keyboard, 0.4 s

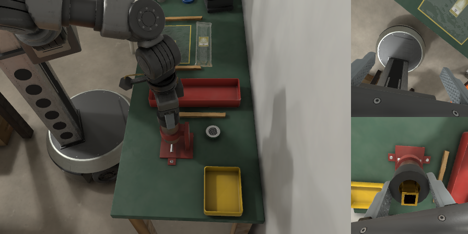R -69 649 459, 0 100 0, -24 0 97, 57. L -265 586 1009, 0 100 0, 32 0 -95, 110. Base. Camera 1618, -6 82 57, 100 7 0

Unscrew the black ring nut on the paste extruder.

R> a1 q48 x13
